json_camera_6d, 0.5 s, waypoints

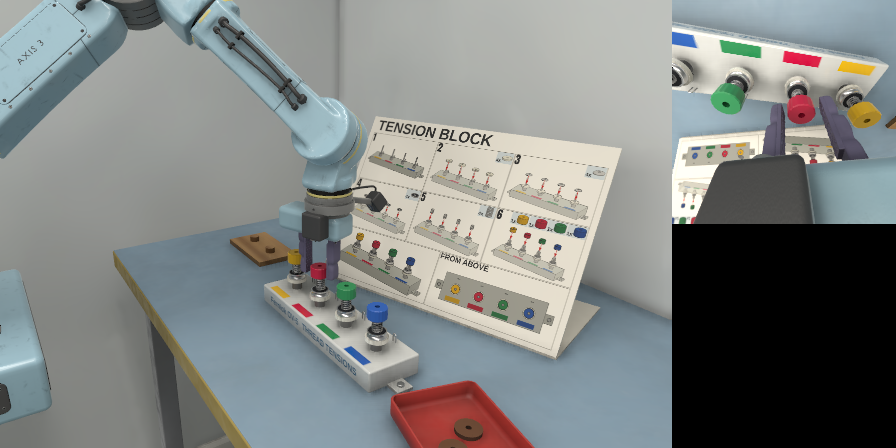R -10 66 805, -1 94 33, -81 -20 55, 36. Camera 427, 0 -94 -34
{"arm": {"position": [-0.010, 0.066, 0.805], "rotation": [-0.586, 0.265, -0.765, -0.810, -0.202, 0.551], "gripper": 0.036}}

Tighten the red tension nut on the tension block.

{"arm": {"position": [-0.008, 0.059, 0.823], "rotation": [0.510, 0.298, -0.807, -0.860, 0.161, -0.484], "gripper": 0.036}}
